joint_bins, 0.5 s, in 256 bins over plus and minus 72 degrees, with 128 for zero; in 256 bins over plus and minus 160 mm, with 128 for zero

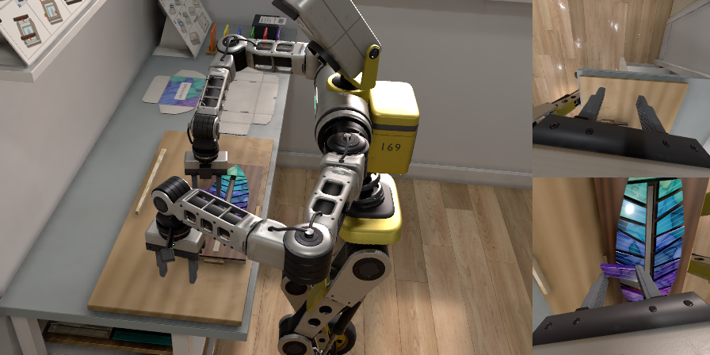R joints 87 17 -105 101 84 -75 -10, 382 -16 79, 0 0 -100, -100 -10 0, 49. L joints 87 78 -86 109 -91 91 -71, 387 380 171, 0 0 -100, 98 -20 0, 56. Torso joints 428. Base. Camera 180 1257 1097, 3 -80 -60, -100 -6 3

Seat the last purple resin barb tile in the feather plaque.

123 114 129 121 125 127 149 110 128 128 128 128 128 128 128 129 129 128 128 128
